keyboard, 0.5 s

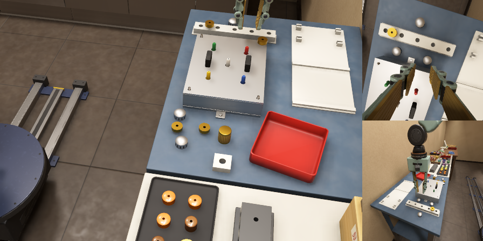R 199 673 989, -1 100 0, 100 1 -2, 38. Camera 782, 1 74 67, 100 -1 0

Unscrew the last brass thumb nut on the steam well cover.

> d32 f22 s29 e27
